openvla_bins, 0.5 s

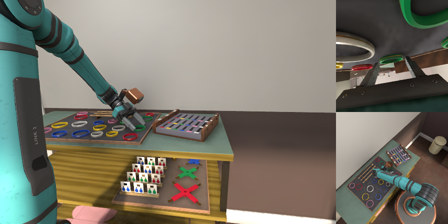R -140 62 867, 72 67 -19, 46 -25 85, 71. Camera 314, -3 -96 -27

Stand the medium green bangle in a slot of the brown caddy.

128 129 128 128 128 128 137
